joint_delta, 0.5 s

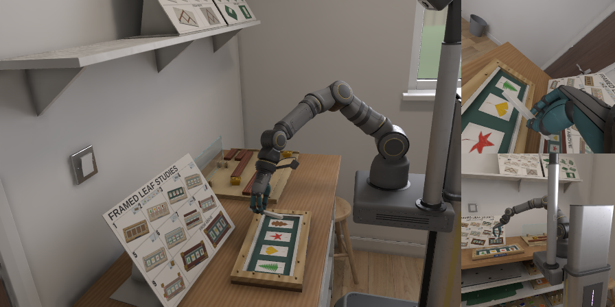R joints -5 43 51 83 -22 35 -21, 438 400 129, 0 0 -100, 30 95 0, 6, tips 13 29 105, 18 47 106, 4 48 105. Torso joints 558. Base. Camera 170 1364 702, 32 -88 -36, -95 -32 -7

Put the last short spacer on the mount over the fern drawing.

R280741514174458629326494t501508498i499494498m500497499 B500500500
